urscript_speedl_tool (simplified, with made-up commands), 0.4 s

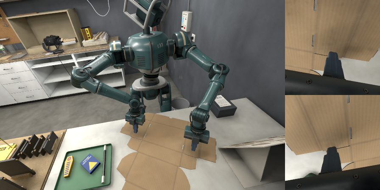R -108 666 509, -9 98 -20, 92 0 -40, 0. L 206 670 378, -7 98 -19, 92 -1 -40, 0. Base. Camera 711, -6 61 79, 100 10 0

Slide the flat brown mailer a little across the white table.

right: speedl(in_tool([0.012, -0.002, 0.067, 0.01, 0.00, 0.00]), a=5)
right: rq_move(255)
left: speedl(in_tool([0.003, 0.001, 0.055, -0.02, -0.02, -0.02]), a=5)
left: rq_move(255)
set_base([0.000, 0.000, 0.000])
